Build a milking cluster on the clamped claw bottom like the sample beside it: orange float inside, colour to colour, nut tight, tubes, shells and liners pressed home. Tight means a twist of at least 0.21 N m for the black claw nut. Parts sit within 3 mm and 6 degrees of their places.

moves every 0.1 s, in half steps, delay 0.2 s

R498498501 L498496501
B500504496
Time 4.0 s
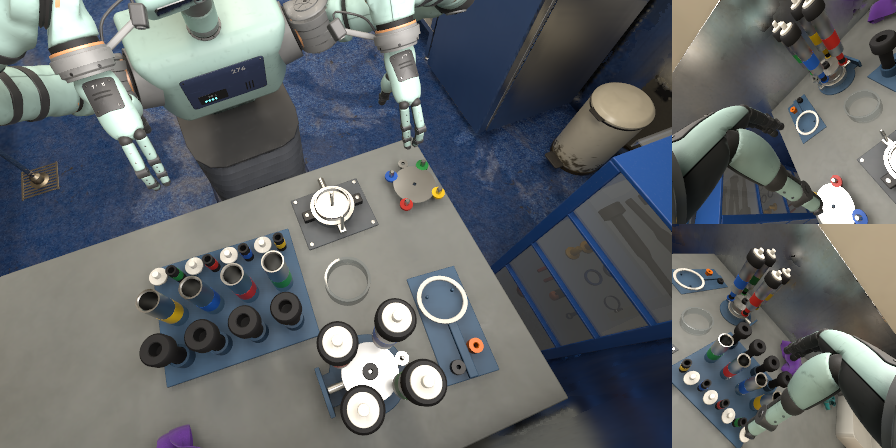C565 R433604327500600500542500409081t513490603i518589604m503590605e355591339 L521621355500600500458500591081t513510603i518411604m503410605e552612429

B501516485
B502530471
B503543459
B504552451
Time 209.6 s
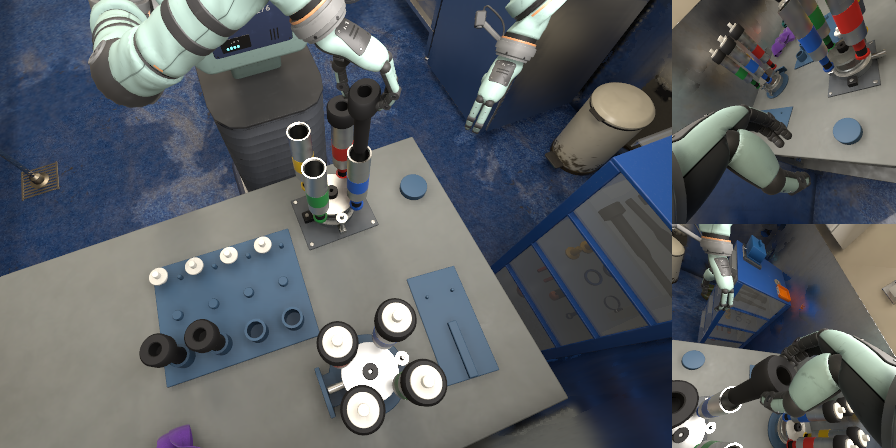C565 R506597345501600500594499466036t513517604i520566605m506564605e421594353 L565643376500600500541500591043t513489604i520433605m505433605e573603469

R496552500
R497566502
R497574502
R497572502e493562485
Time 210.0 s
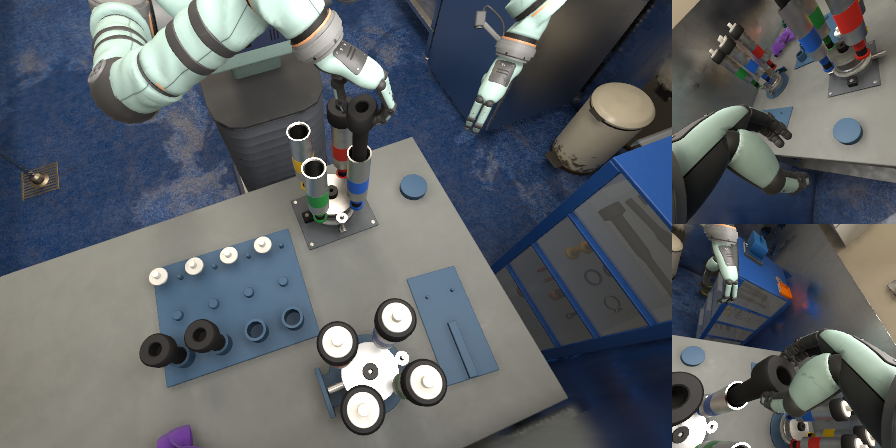C565 R505609345501600498594498466036t513516604i520566605m506564605e419602350 L565643376500600500541500591043t513489604i520433605m505433605e573603469

R497558502
R498538501
R497516502t501525493m499488497
hold
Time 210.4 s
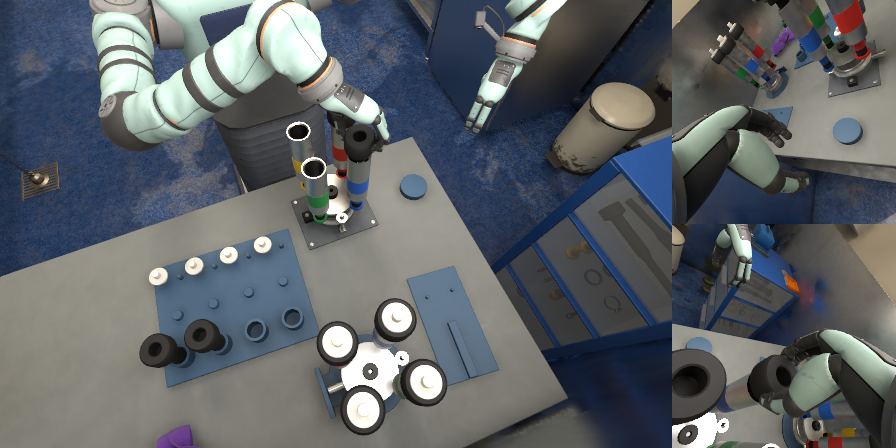C565 R505622344501600499594498466038t513515604i520566605m506564605e417612347 L565643376500600500541500591043t513489604i520433605m505433605e573603469

hold
R497500499
Rt501520496i500491499m499490498
Rt500507499i500496500m500496499
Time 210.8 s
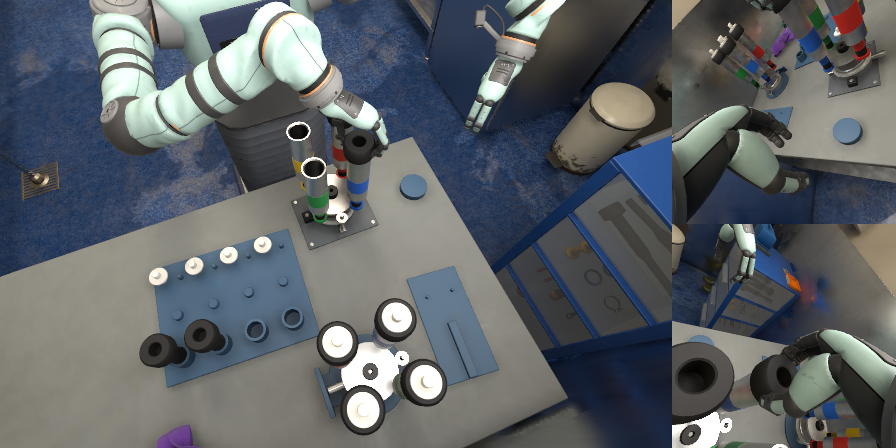C565 R505623345501600499594498467040t512514604i520567605m505566605e417613347 L564643376500600500541500591043t513489604i520433605m505433605e573604469

Rt500501500i499500500m501500500
R498498501t500500499i499501500m501500500
Rt501500500i499501500m500501500
R496498500t501500500i500501500m500501500
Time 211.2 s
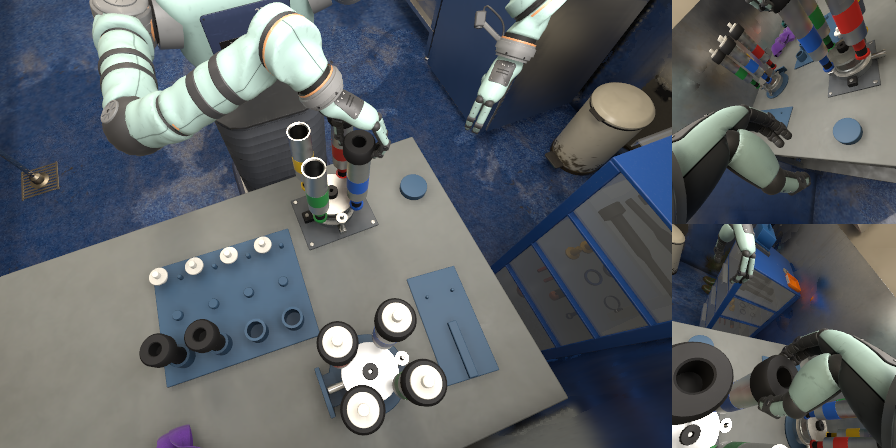C565 R506623345501600499594498467046t512511604i520570605m505569605e417613347 L564643376500600500541500591043t513489604i520433605m505433605e573604469

R496494500t500496500i500505500m500504500
R497476502t500489500i500511500m500510500
R495460503t500489500i499511500m500511500
R479466511t500494501i500504500m500505500
R465480515503500501500i500498500
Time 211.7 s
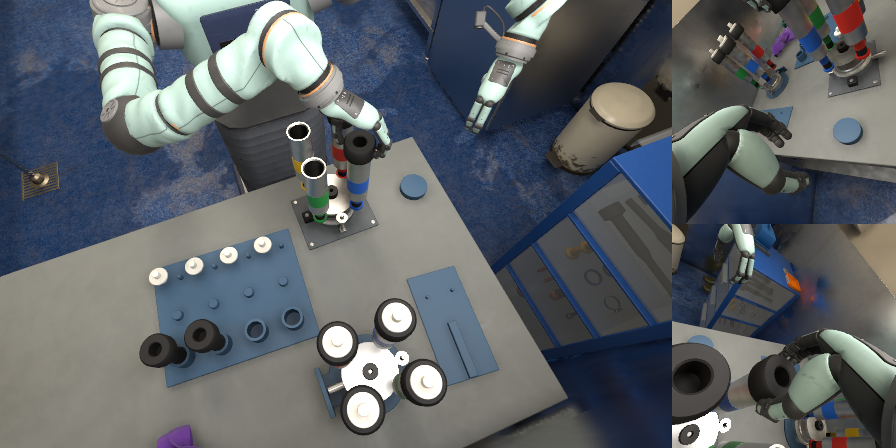C565 R505620344501600499594499467061t513503604i520578606m505576606e417610348 L565643376500600500541500591043t513489604i520433605m505433605e573603469

R467500511t500501500m500498500
R476518508i500498500
R489526505
R497536502m500496501
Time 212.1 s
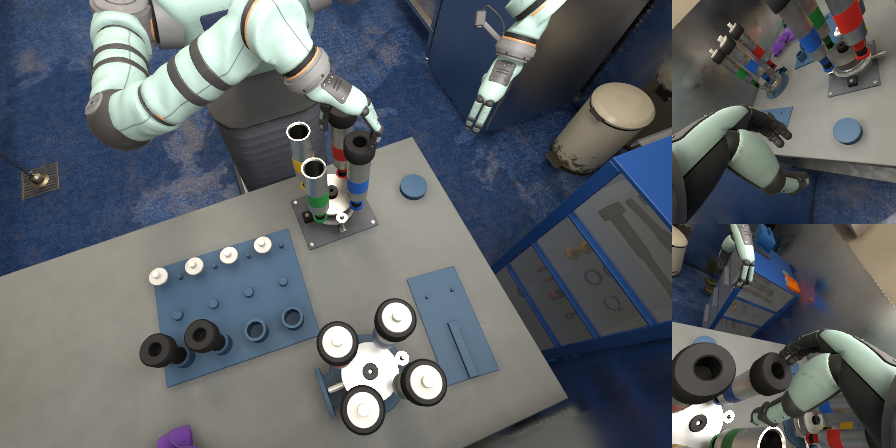C565 R499618347502600499594498467067t513500605i520578605m505581605e412609346 L564643376500600500541500591043t513489604i520433605m505433605e573603469

R499536498i500497500m500493501
Ri500495500m500490502
Ri500493501m501488503
Ri500492501m501487503
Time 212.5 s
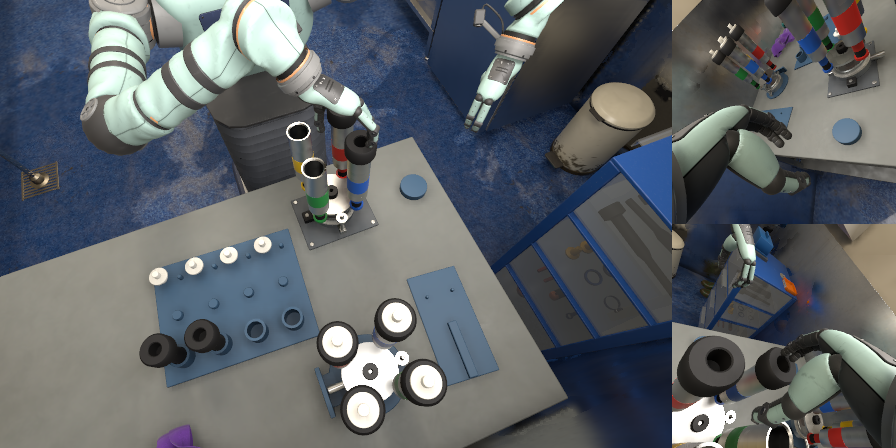C565 R499619347505600498594494466071t513500604i520582604m505585603e411612345 L564643377500600500541500591043t513489604i520433605m505433605e573604469

R499524498t500497500i500495501m501489503
R497504499i499495502m501489504
R496482498t500498500m501488504
R491466494i500498501
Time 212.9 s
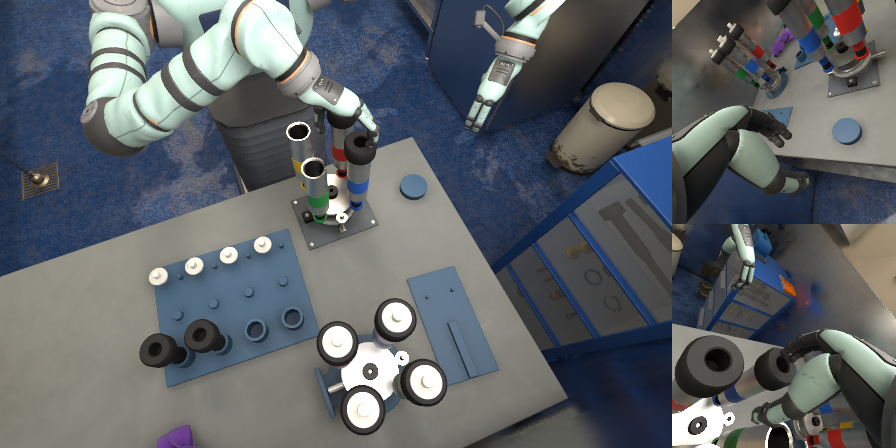C565 R499619347505600498594495466070t512498604i520579605m505582604e411611345 L564643376500600500541500591043t513489604i520433605m505433605e573604469

R484456489i500502499m500496500
R466466472500504504500i500503499m499505498
R449484452501506502500i500503499m499507498
R437502433500506500500i500502500m499506499
